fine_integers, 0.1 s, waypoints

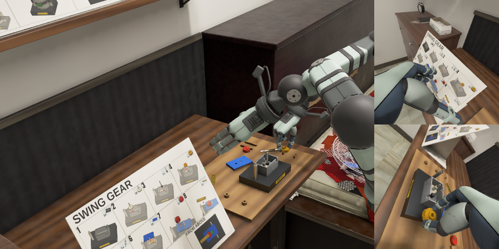R 440 -147 97, 0 1 -100, 57 82 1, 12, tips 13 21 105, 13 54 106, 6 38 53, -8 35 48. L 454 234 342, 65 -37 -66, -30 -93 23, 81, tips 13 10 103, 18 -89 104, 3 -89 105, -11 -90 102. Base. Camera 17 1098 882, 48 -75 -47, -86 -51 -7
43986,-14744,9655,9307,29977,103,1218,1274,2123,10471,1277,5441,10550,555,3761,5303,-831,3466,4793,45429,23447,34222,25823,-2697,10733,8060,1259,1029,10332,1776,-8898,10427,336,-8947,10526,-1057,-9013,10209,0,0,0

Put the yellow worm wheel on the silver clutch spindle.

45009,-12755,11427,9634,29786,135,0,1373,3083,10269,1402,4556,10325,556,3784,5258,-828,3490,4746,45408,23389,34229,25813,-2701,10739,8060,1259,1026,10332,1776,-8897,10428,336,-8946,10526,-1057,-9014,10208,-32,-49,-3
